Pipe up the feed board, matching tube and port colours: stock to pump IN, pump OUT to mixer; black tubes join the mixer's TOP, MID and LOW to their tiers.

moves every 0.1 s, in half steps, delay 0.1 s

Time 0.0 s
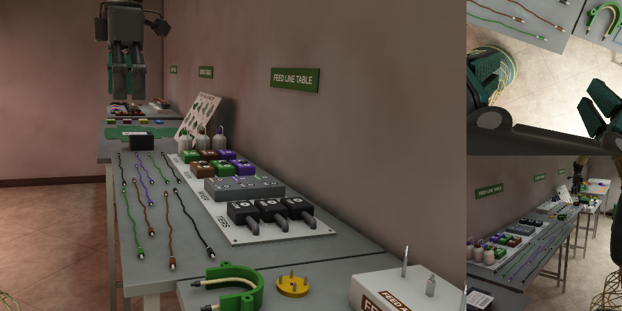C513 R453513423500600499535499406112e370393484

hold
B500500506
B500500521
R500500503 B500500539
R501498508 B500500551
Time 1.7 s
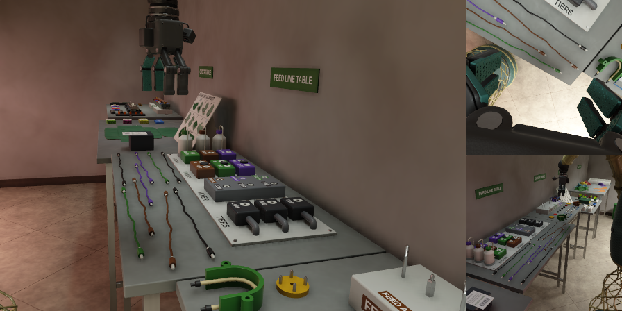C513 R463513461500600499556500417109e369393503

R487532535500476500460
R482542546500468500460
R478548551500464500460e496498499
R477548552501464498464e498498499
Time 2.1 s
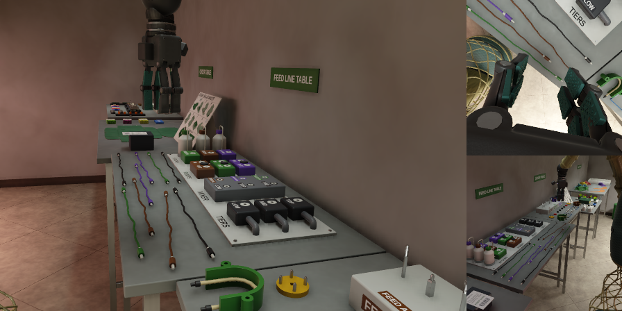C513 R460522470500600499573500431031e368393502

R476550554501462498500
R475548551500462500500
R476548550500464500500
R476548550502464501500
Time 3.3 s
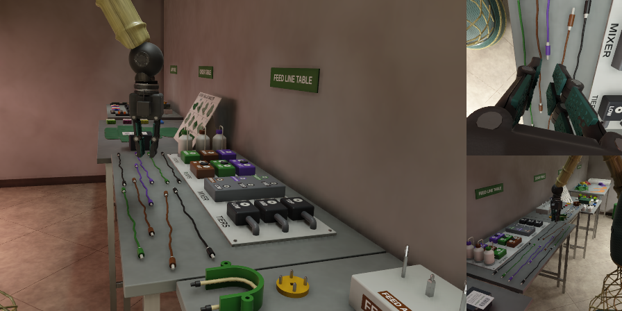C513 R444556503500600499599500510020e380396499

R477558542501464498500
R477566538500468500500e549532514
R486564527502478501500e548534515
R492556514502488501500e546532508
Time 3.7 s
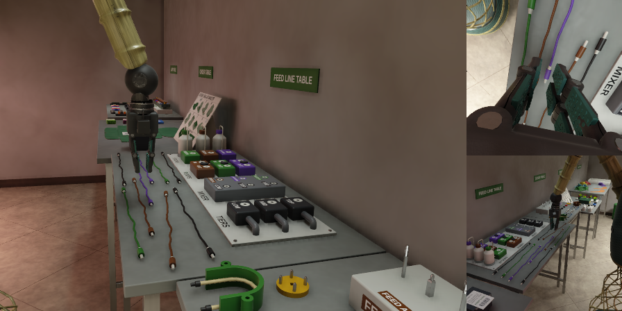C513 R440570511500600500594500533020e390403502

R496538505e533524502
R499522502e520512500
Re510504497
hold
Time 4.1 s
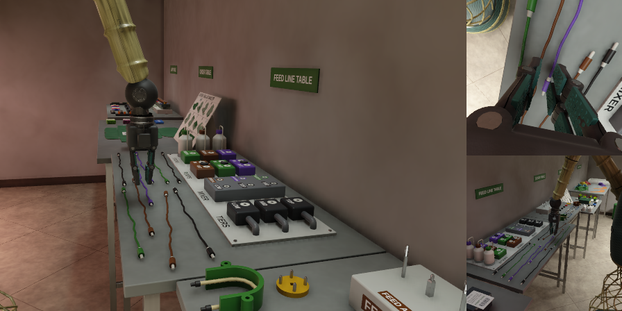C513 R440576512500600500594500535020e395406502

R498500499
hold
R501502498
R508510499500504500500
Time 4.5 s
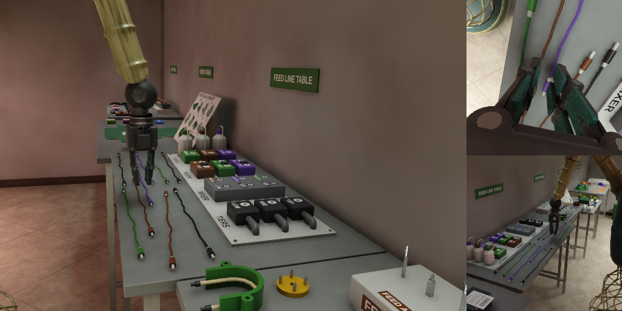C513 R440576511500600500594500535020e395407502

R517522497500508500500
R525534493500512500500
R526542492498514499500
R516538495
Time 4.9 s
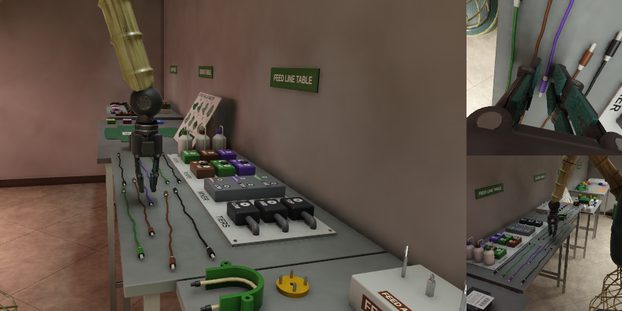C513 R444583510500600500596500527020e402412503

R506528499
R500520500
R498518499
R500512500
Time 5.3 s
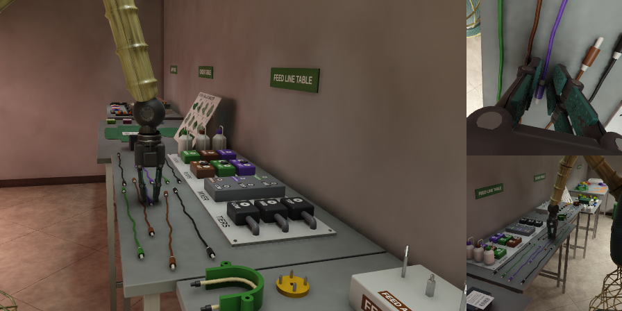C513 R445589510500600499596500527020e407417504

R500506500
R500506500501502498491
hold
R500504500502500501500
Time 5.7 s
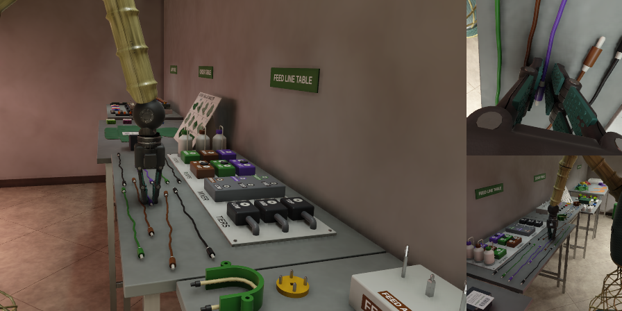C513 R445589510501600500597500526012e407417504

R499502502502498501497
hold
R499502502500500500500
R499502502500500500496
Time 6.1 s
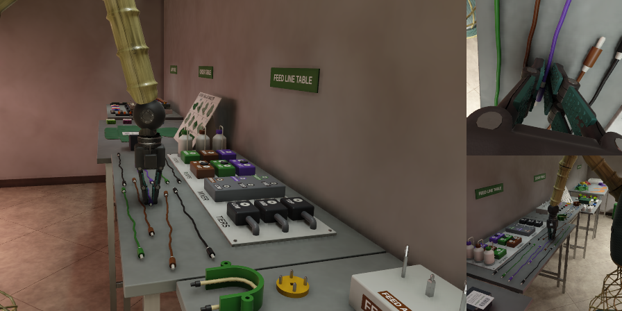C513 R445589510500600500597500526012e407417504

R499502502500500500508
hold
hold
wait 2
R500490500
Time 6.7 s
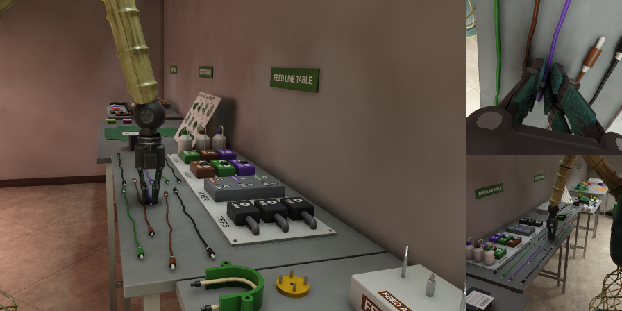C513 R445589510500600500597500526012e407417504

R500472497502500501500
R503446485506504502500
R510424473509508501500e471444434
R517416456515512503500e475440405
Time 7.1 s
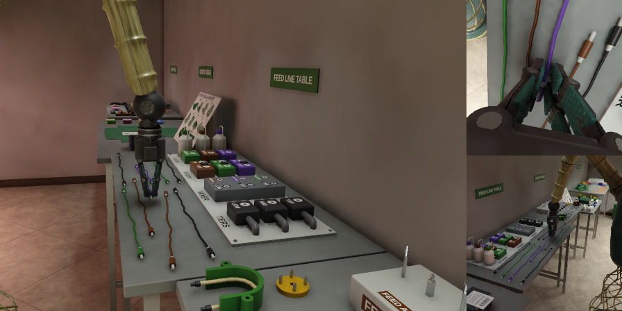C513 R447578507500600504597499523012e403409495

R522418452519514504500
R532426473524518505500
R538438505526522504500
R545454547528522503500
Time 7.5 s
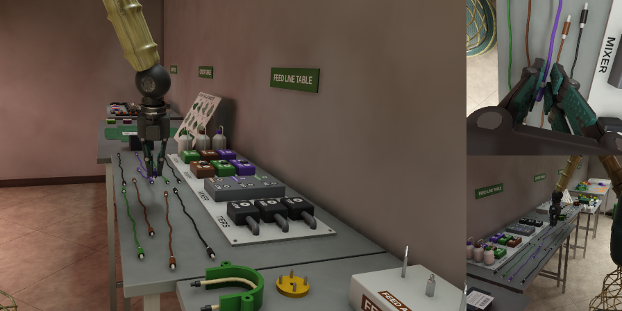C513 R453562501498598521600500509012e400399469

R547472578528522503500
R543488590526520502500e537524460
R543496598526520499500
R540498601525518496500
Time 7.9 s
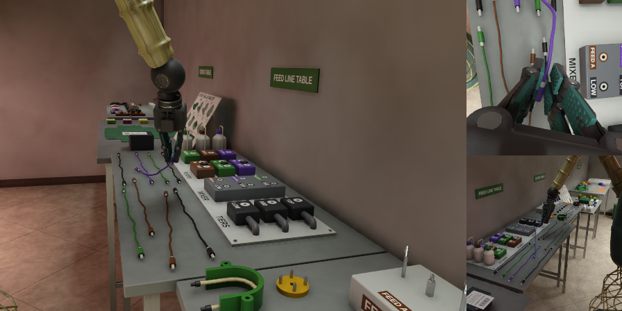C513 R463558520502592539600501494012e407404460

R538500601524518495500
R542502599522518496500
R544502599524518495500
R548500597525518493500
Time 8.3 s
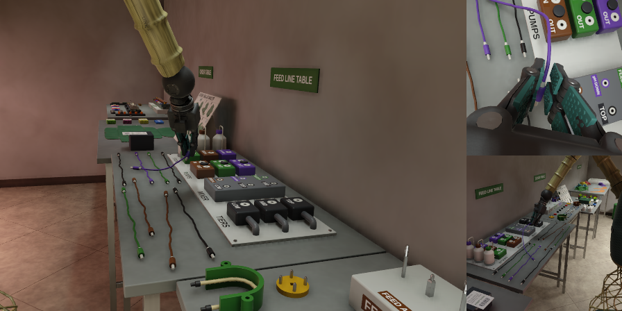C513 R473558542511584553598500481012e419414454

R552500592525518493500
R556500590524518495500
R559502592525520493500
R561502589524518490500
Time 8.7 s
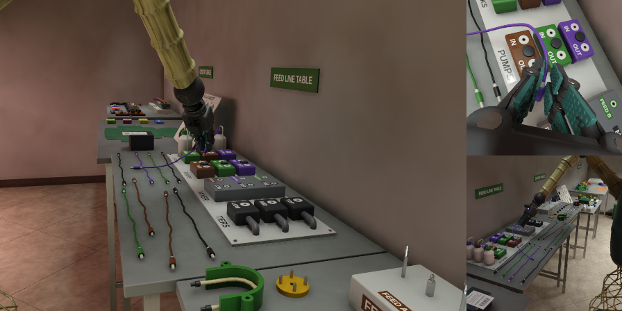C513 R485558562522573564594500467012e433432448

R564500586523518489500e575630458
R564500586523518489500
R563500587523518489500
R563500587521516488500
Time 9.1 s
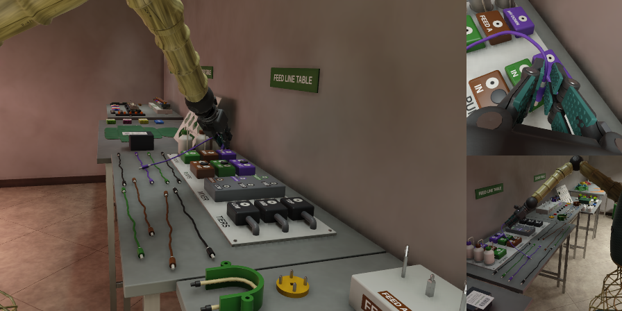C513 R499558581536560571589500455012e447458444

R560502588520514490500e543626519
R553510583518510488500e537628524
R545520574517508490500
R530534551514504491500
